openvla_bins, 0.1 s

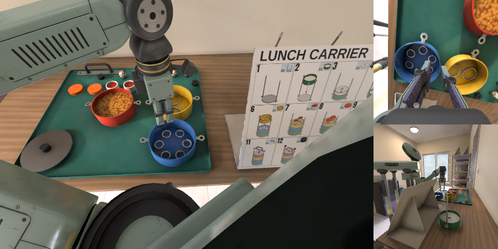R -63 -29 434, 0 58 82, -31 -78 55, 22. Base. Head -33 55. Camera 435, 0 -57 -82

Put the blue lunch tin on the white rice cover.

125 129 129 129 120 116 47 128 128 128 128 128
